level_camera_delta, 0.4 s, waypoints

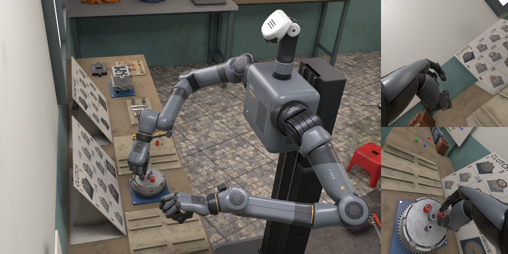R -150 1075 1268, 1 100 0, -38 0 -92, 6, tips 17 29 124, 25 59 126, 6 45 63, -14 43 56. L -34 956 936, -65 75 -4, 75 66 5, 13, tips 17 -26 108, 26 -67 110, 6 -44 75, -13 -40 67. Base. Camera 1154, 2 55 83, 100 -4 0

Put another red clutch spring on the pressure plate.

R500500500500500500508t500495500i500507500m500499503r500500503 L500500500t500500500i500500500m500500500r500500499 B500500500
